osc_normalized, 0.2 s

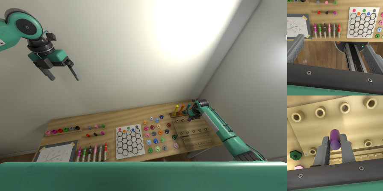R 546 -408 108, 0 0 -100, 17 -98 0, 19. L 501 366 599, 0 0 -100, 0 -100 0, 110. Base. Head 0 49. Camera 132 0 901, 65 0 -76, 0 -100 0

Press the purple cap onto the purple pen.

[0.196, -0.176, 0.146, 0.000, 0.000, 0.000, 0.84, 0.003, -0.002, 0.000, 0.000, 0.000, 0.000, -1.00, 0.000, 0.000, 0.000, 0.000, 0.000]
